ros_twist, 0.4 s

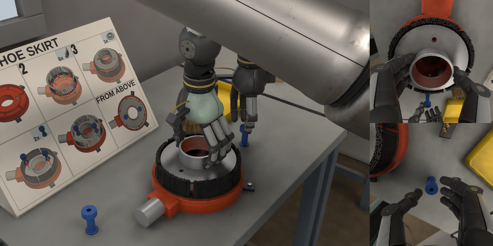R 402 -156 68, -1 0 -100, 54 -84 0, 34, tips 0 -26 145, 23 25 147, 0 25 147, -23 25 146. L 437 29 88, 1 -3 -100, 98 -18 1, 74, tips 0 47 145, 23 -38 146, 0 -45 146, -23 -39 146. Base. Camera 121 671 593, 40 -75 -53, -88 -48 0

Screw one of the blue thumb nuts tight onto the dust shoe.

right_twist: {linear: {x: 0.000, y: -0.002, z: -0.036}, angular: {x: 0.00, y: 0.00, z: 0.00}}
right_gripper: {position: 0.034}
right_thumb: {thumb_x: 0.000, thumb_y: 0.000, thumb_z: 0.000}
right_index: {index_x: 0.000, index_y: 0.000, index_z: 0.000}
right_middle: {middle_x: 0.000, middle_y: 0.000, middle_z: 0.000}
right_ring: {ring_x: 0.000, ring_y: 0.000, ring_z: 0.000}
left_twist: {linear: {x: -0.001, y: -0.001, z: -0.044}, angular: {x: 0.00, y: 0.00, z: 0.00}}
left_gripper: {position: 0.059}
left_thumb: {thumb_x: 0.000, thumb_y: 0.000, thumb_z: 0.000}
left_index: {index_x: 0.000, index_y: 0.000, index_z: 0.000}
left_middle: {middle_x: 0.000, middle_y: 0.000, middle_z: 0.000}
left_ring: {ring_x: 0.000, ring_y: 0.000, ring_z: 0.000}
cmd_vel: {linear: {x: 0.000, y: 0.000}, angular: {z: 0.000}}
